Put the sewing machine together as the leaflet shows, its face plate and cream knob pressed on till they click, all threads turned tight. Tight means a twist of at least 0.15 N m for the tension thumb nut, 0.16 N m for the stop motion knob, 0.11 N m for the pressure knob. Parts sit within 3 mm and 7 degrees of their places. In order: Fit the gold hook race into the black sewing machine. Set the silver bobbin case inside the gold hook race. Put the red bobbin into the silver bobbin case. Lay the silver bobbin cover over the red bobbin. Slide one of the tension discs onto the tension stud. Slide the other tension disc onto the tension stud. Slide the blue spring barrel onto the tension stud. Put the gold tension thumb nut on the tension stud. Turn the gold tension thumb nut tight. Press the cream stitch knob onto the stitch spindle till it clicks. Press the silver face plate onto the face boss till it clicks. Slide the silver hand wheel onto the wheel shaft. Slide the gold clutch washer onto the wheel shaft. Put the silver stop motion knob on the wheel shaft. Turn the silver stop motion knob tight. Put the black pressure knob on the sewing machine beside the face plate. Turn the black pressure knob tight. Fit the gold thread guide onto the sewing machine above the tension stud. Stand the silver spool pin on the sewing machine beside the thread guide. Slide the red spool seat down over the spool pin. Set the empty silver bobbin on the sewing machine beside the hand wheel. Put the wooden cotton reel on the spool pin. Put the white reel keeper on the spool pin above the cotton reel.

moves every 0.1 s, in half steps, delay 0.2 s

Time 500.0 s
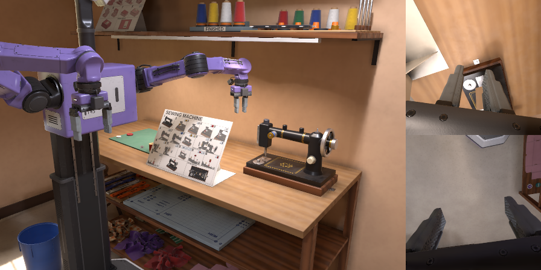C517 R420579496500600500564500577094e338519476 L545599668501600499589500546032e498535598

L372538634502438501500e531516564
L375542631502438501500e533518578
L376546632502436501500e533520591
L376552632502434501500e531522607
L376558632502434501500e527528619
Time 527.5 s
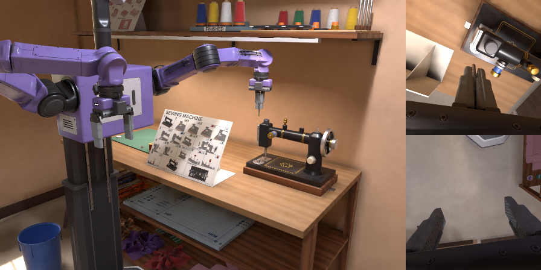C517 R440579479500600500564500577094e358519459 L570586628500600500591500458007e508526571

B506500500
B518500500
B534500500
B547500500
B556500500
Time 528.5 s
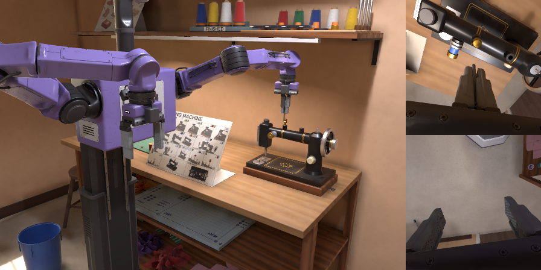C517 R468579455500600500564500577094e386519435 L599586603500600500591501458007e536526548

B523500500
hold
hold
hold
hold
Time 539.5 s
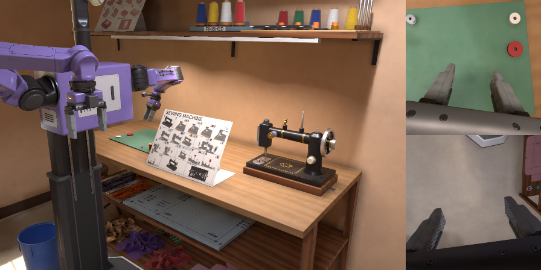C517 R407579507500600500564500577094e329519484 L413634768464591478450501586057e463557702

B455500500
B463500500
B472500500
B481500500
hold
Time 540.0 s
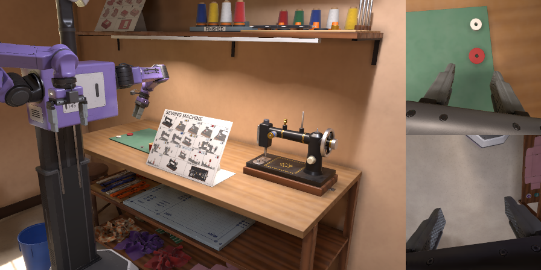C517 R392579519500600500564500577094e311519498 L398634780464591478450501586057e446557717

hold
hold
hold
hold
hold
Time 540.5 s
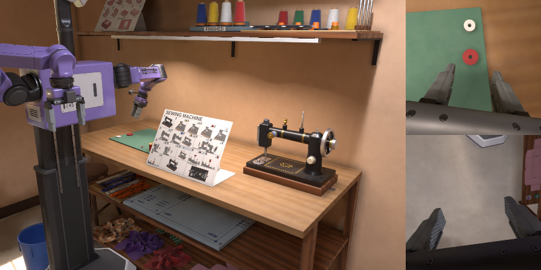C517 R392579519500600500564500577094e310519500 L398634780464591479450500586057e444557718

hold
hold
L498510496
L492524491500502500500
L482550484500504500500
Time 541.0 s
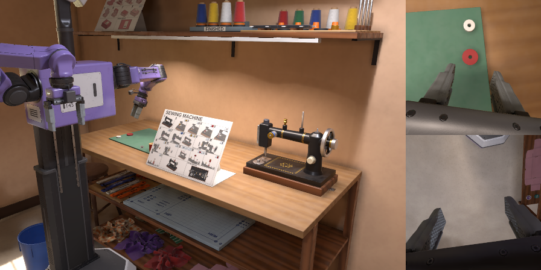C517 R392579520500600500564500577094e310519500 L397634781464591478450500586057e444557718

L474572478
L469586471500504500500
L468588470500504500500
L470580474502504501500
L472566481502504501500
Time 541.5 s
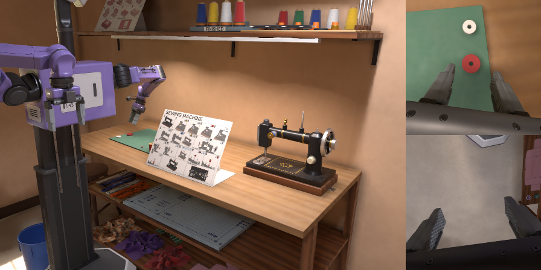C517 R391579520500600500564500577094e310519500 L393647777463591479452501588057e442560719

L480550487
L485534491
hold
L497510498
hold
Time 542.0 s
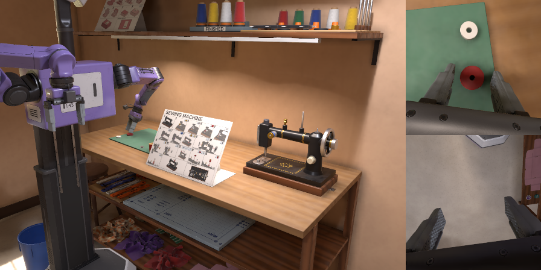C517 R391579520500600500564500577094e310519500 L389657774462591480453500588057e439562720

hold
hold
hold
hold
hold
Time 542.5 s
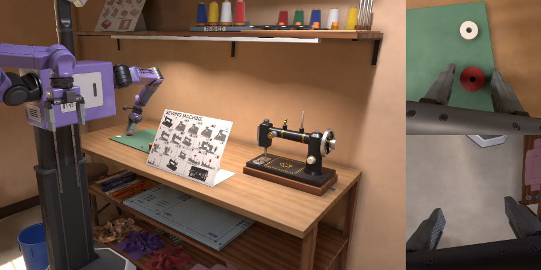C517 R391579520500600500564500577094e310519500 L389657774462591480453500588057e439562720

hold
hold
hold
L498504499
L498510499
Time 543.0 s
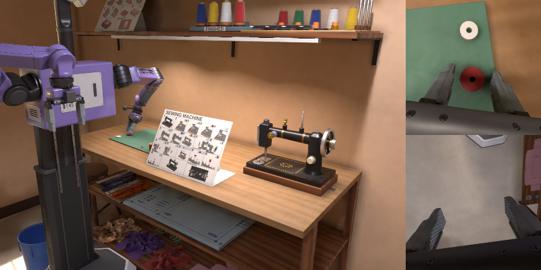C517 R391579520500600500564500577094e310519500 L389657774462591480453500588057e439562720

L498516499
L499518502
L499514502
hold
hold
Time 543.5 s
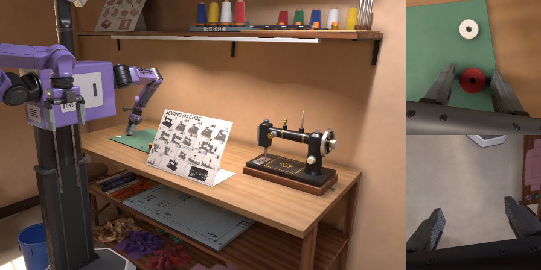C517 R391579520500600500564500577094e310519500 L388660774462591480453500588057e437563721

L501500498500500500460
L501500498500500500460
L500500500500500500460
L500500500500500500490
L500500500500500500490
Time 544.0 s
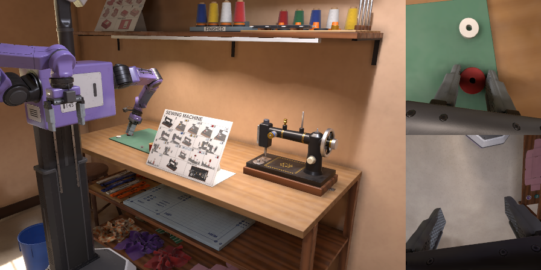C517 R391579520500600500564500577094e310519500 L388660774462591480453500588040e437564721

L500500500500500500490
hold
hold
hold
hold
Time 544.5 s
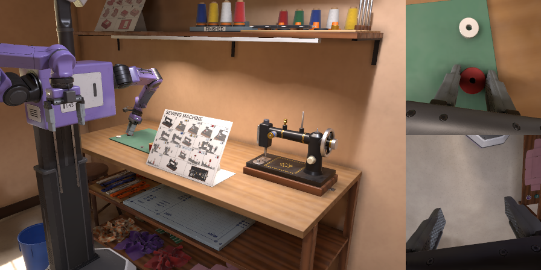C517 R391579520500600500564500577094e310519500 L388660774462591480453500588040e437564721

hold
hold
hold
hold
hold
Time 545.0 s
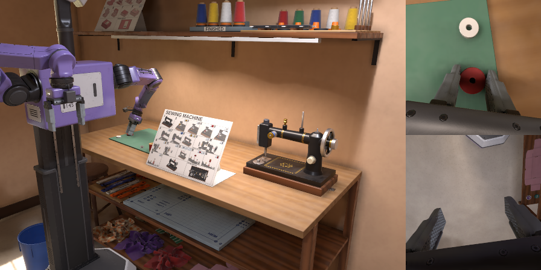C517 R391579520500600500564500577094e310519500 L388660774462591480453500588040e437564721

hold
L498492499
L500482500
L500460500
L504438498
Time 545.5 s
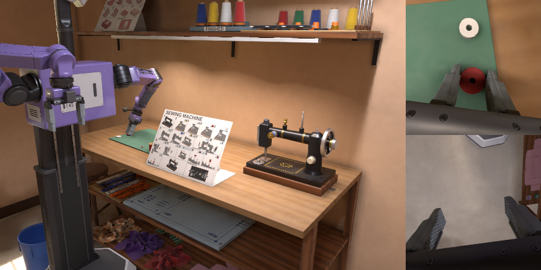C517 R391579520500600500564500577094e310519500 L388659774462591480453500588040e438563721

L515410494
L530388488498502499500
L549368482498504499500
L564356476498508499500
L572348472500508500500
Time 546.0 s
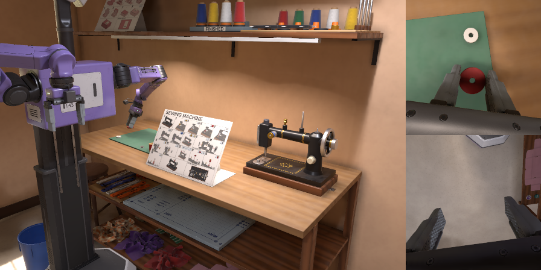C517 R391579520500600500564500577094e310519500 L393640772463591481454500589040e448557716

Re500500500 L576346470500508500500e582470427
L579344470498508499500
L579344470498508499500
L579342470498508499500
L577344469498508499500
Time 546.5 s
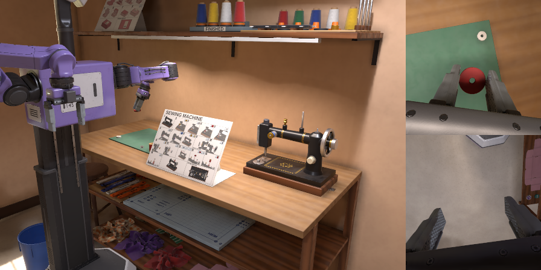C517 R391579520500600500564500577094e310519500 L408610767462591484460500592041e464552702

L577346469497508500500
L573354471497508500500
L560378475499506502500
L545408481
L526444490
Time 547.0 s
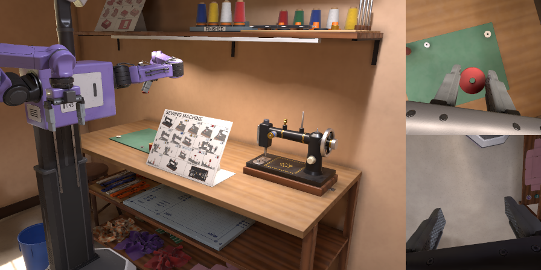C517 R391579520500600500564500577094e310519500 L421584761461591485465500594040e470546691

L514470495
hold
hold
hold
hold
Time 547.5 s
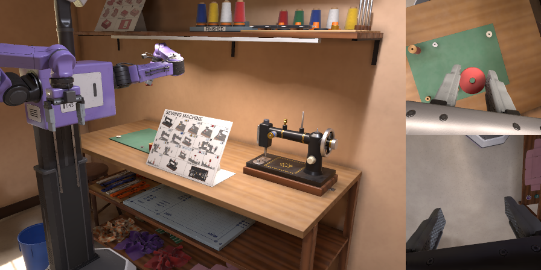C517 R391579520500600500564500577094e310519500 L424577760461591485465500594040e471544690

hold
B501500500
B506500500
B515500499
B525500498
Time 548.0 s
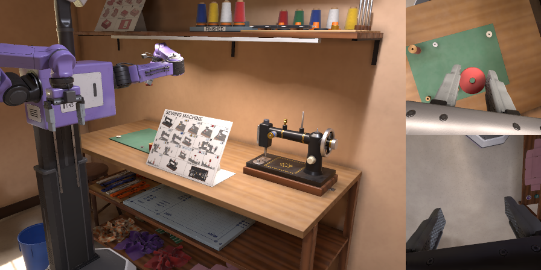C517 R392579520500600500564500577094e311519499 L425577760461591485465500594040e471544689

B534500497
B541500496
B549500495
L501500498500502500500 B556500495
B561500495
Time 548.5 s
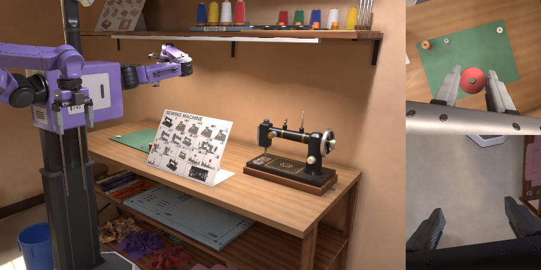C517 R405579507500600500565500576094e323519488 L440577747460591486466500594040e486544676

B566500495
B570499494
B573499494
B573499494
B573500496
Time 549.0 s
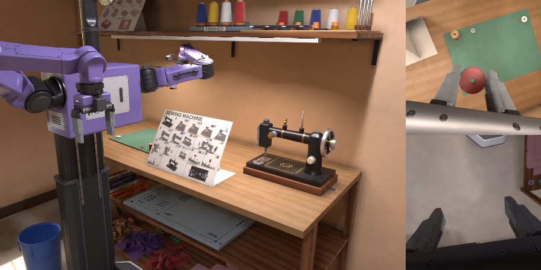C517 R429579484500600500566500575094e347519466 L469577723460591487469500595040e514544651

B573500495
B571500495
B567499494
B563500494
B558500496
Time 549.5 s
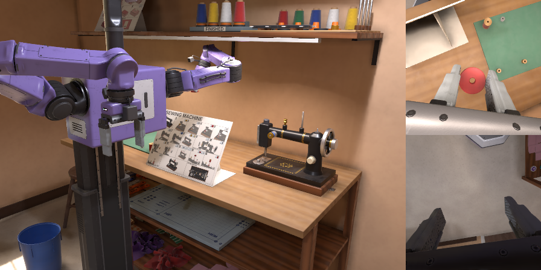C517 R455579458500600500568500574094e372519442 L499577697460591488470500596040e542544624

B551500497
B543500496
B535500497
B527500498
B519500498
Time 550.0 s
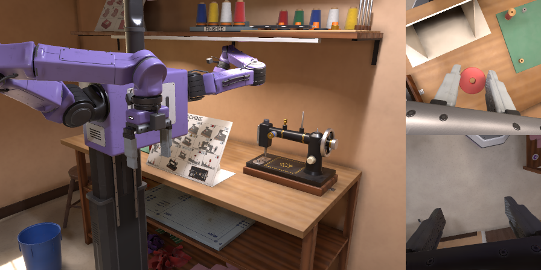C517 R472579441500600500569500573094e389519426 L520577678459591488472500596040e561544605

B510500499
B505500500
B508500500
B518500501
B528500501
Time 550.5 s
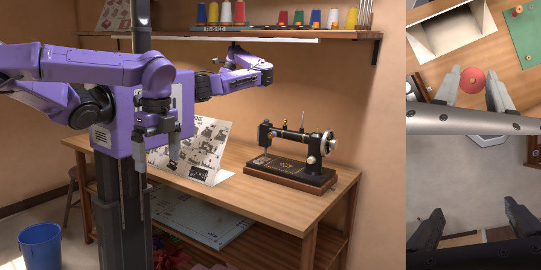C517 R475578437500600500569500572094e393519422 L524578674460591488472501596040e566544601

B537500502
B545500502
B552500503
B558500503
B563500503
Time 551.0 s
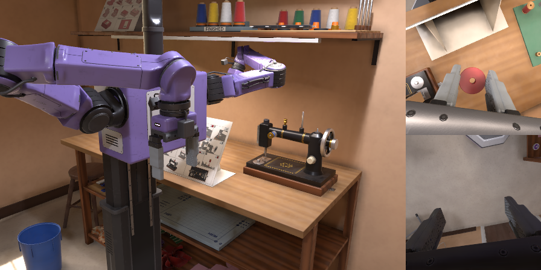C517 R491579423500600500569500573094e408519408 L538577661460591488472500596040e580544588

B567500503
B571500503
B573500503
B574500503
B573500504
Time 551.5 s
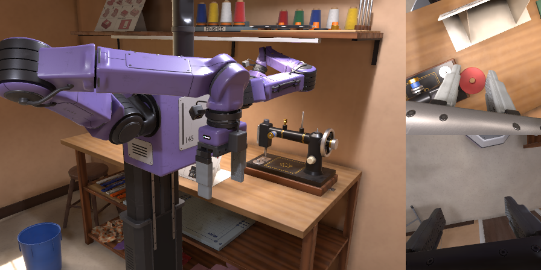C517 R520579397500600500568500574094e435519383 L565577635460591488471500596040e605544565

B572500504
B569500503
B566500503
B561500503
B555500503
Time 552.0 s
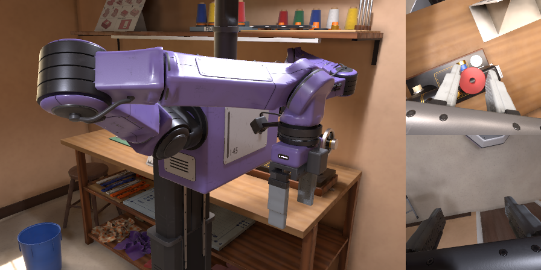C517 R545579375500600500567500574094e463519358 L588577614460591487470500595040e631544541

B548500502
B540500502
B532500501
B524500501
B515500501
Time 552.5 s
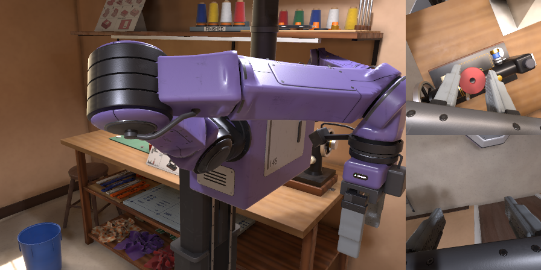C517 R565579358500600500566500575094e481519342 L606577597460591487469500595040e648544526

hold
hold
hold
hold
hold
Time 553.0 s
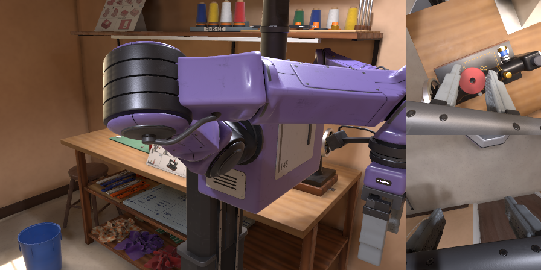C517 R566579357500600500566500575094e485519339 L606577597460591486469500595040e651544524

hold
hold
hold
hold
hold
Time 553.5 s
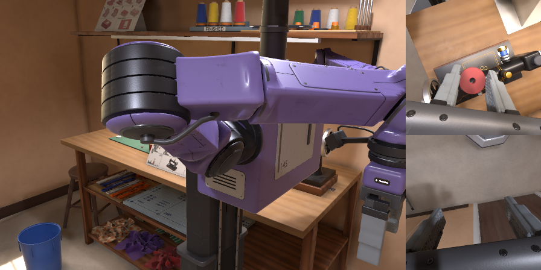C517 R566579357500600500566500575094e484519339 L607577596460591487469500595040e651544524

hold
hold
hold
L506500512
L515502523
